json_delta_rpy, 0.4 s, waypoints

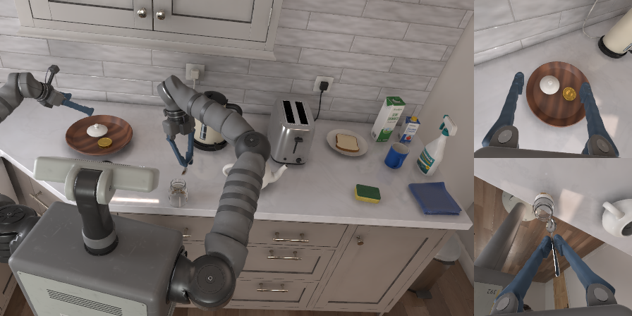R 511 -41 205, -19 -26 -95, 80 -60 1, 5. L 715 460 183, 68 -33 -65, -43 -90 0, 124. Camera -408 -293 1085, 75 7 -66, 20 -97 12

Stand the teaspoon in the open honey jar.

{"right": {"position": {"x": -12.0, "y": 17.3, "z": -18.1}, "rotation": {"roll": -0.8, "pitch": 0.9, "yaw": 0.0}, "grip": 0.05}, "left": {"position": {"x": 0.0, "y": -0.3, "z": 0.1}, "rotation": {"roll": -0.1, "pitch": 0.1, "yaw": -0.2}, "grip": 0.99}}
